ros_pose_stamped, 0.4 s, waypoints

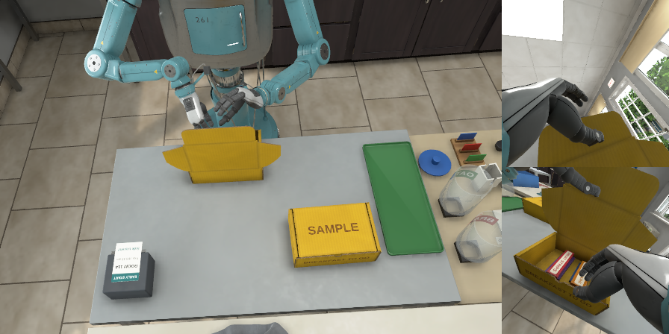R 449 -38 889, 0 38 -93, 100 0 0, 23, tips 15 28 125, 21 66 126, 4 66 125. L 547 16 1067, 64 -75 -18, -27 0 -96, 68, tips 15 -6 125, 21 -89 125, 4 -88 126. Base. Camera 1286 115 1950, -54 -2 -84, 4 100 -5
right_pose: {position: {x: 0.4491, y: -0.0385, z: 0.8886}, orientation: {x: -0.695, y: -0.693, z: -0.135, w: 0.135}}
right_gripper: {position: 0.0231}
right_thumb: {thumb_x: 0.0149, thumb_y: 0.0278, thumb_z: 0.1246}
right_index: {index_x: 0.0209, index_y: 0.0658, index_z: 0.1255}
right_middle: {middle_x: 0.0041, middle_y: 0.0659, middle_z: 0.1252}
left_pose: {position: {x: 0.5474, y: 0.0161, z: 1.0666}, orientation: {x: -0.336, y: 0.689, z: -0.622, w: 0.159}}
left_gripper: {position: 0.0677}
left_thumb: {thumb_x: 0.0146, thumb_y: -0.0056, thumb_z: 0.1246}
left_index: {index_x: 0.0215, index_y: -0.0885, index_z: 0.1253}
left_middle: {middle_x: 0.0038, middle_y: -0.0881, middle_z: 0.1255}
base: {forward: 0.0000, left: 0.0000, turn_left: 0.000}

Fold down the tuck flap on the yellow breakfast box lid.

right_pose: {position: {x: 0.4489, y: -0.0228, z: 0.8544}, orientation: {x: -0.698, y: -0.690, z: -0.136, w: 0.134}}
right_gripper: {position: 0.0118}
right_thumb: {thumb_x: 0.0149, thumb_y: 0.0338, thumb_z: 0.1246}
right_index: {index_x: 0.0209, index_y: 0.0599, index_z: 0.1255}
right_middle: {middle_x: 0.0041, middle_y: 0.0609, middle_z: 0.1252}
left_pose: {position: {x: 0.5681, y: 0.0007, z: 1.0700}, orientation: {x: -0.336, y: 0.691, z: -0.621, w: 0.153}}
left_gripper: {position: 0.0679}
left_thumb: {thumb_x: 0.0146, thumb_y: -0.0054, thumb_z: 0.1245}
left_index: {index_x: 0.0214, index_y: -0.0887, index_z: 0.1253}
left_middle: {middle_x: 0.0038, middle_y: -0.0882, middle_z: 0.1255}
base: {forward: 0.0000, left: -0.0001, turn_left: 0.000}
